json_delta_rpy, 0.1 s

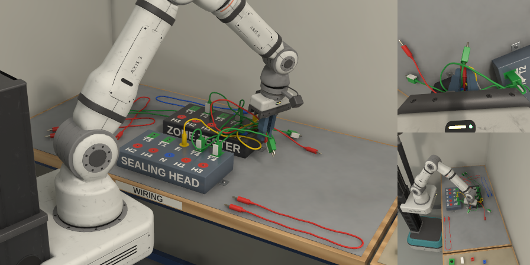R 563 -88 85, 0 14 -99, -99 11 1, 12. Base. Camera -632 -1001 805, 65 63 -43, 70 -71 2

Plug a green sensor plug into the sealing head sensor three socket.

{"arm": {"position": {"x": 0.4, "y": 0.4, "z": 11.9}, "rotation": {"roll": 2.4, "pitch": -0.2, "yaw": 0.0}, "grip": 0.00}}
